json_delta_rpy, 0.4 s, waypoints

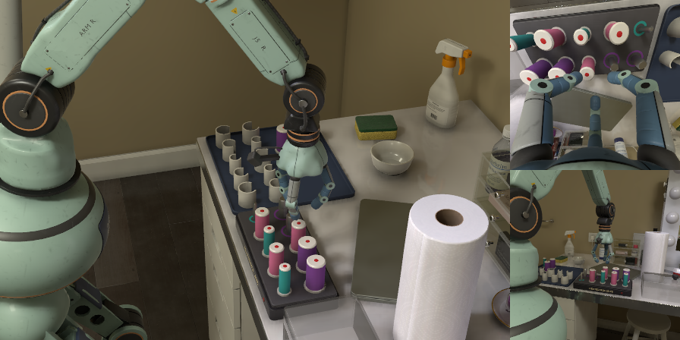R 437 -141 135, 0 0 -100, 55 84 0, 43, tips 0 -30 147, 26 15 147, -25 15 147. Base. Camera 88 -1325 1101, 17 79 -58, 98 -22 0

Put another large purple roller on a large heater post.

{"arm": {"position": {"x": 53.5, "y": 152.0, "z": 14.5}, "rotation": {"roll": 0.0, "pitch": 0.2, "yaw": 0.1}, "grip": 0.33, "thumb": {"thumb_x": 0.0, "thumb_y": -1.7, "thumb_z": -0.1}, "index": {"index_x": 1.6, "index_y": 0.5, "index_z": -0.1}, "middle": {"middle_x": -2.4, "middle_y": 1.2, "middle_z": 0.0}}, "base": {"forward": -0.1, "left": 0.0, "turn_left": 0.0}}
